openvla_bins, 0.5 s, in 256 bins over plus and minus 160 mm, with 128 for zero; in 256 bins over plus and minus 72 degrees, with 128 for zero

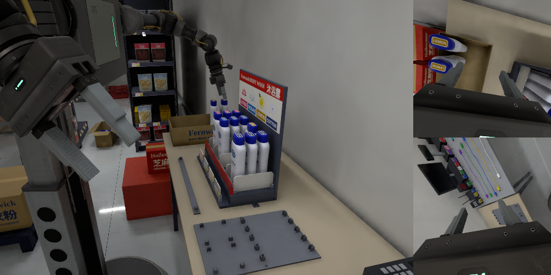R -116 18 310, 64 75 16, -74 54 40, 70. L 88 -235 1489, 27 87 41, 21 36 -91, 82. Base. Camera 607, -1 -93 -38

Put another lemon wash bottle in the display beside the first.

128 128 128 128 128 128 163 132 109 207 128 128 128 190 128 128 128
